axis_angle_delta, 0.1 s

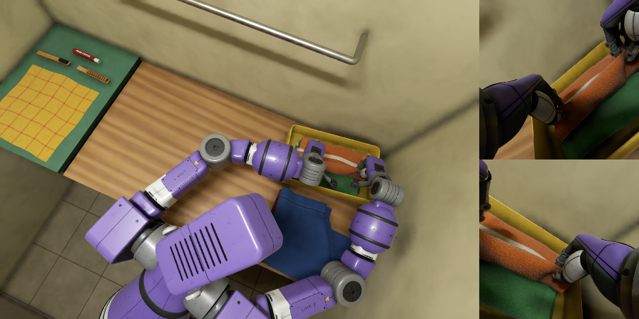R 740 -262 88, 10 3 -99, 94 32 11, 3, tips 15 38 125, 21 56 126, 3 56 126, -12 49 122. L 661 -93 90, 10 3 -99, -96 -25 -11, 3, tips 15 -38 124, 21 -56 126, 4 -57 125, -12 -51 122. Base. Camera 209 -57 987, 29 17 -94, 64 -77 5

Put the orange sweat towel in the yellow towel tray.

right position: -1.0 -0.5 -1.0; rotation: -0.21 0.98 0.00 2.1; gripper: 0.0; thumb: 0.5 3.8 -2.1; index: -0.2 -2.4 -1.1; middle: 0.2 -1.3 -0.6; ring: 0.0 -0.1 0.0
left position: -1.0 -0.5 -1.0; rotation: -0.21 0.98 0.00 2.1; gripper: 0.0; thumb: 0.6 -3.8 -2.1; index: -0.2 2.2 -1.0; middle: 0.1 1.2 -0.6; ring: 0.0 0.0 0.0
base: 0.0 0.0 0.0
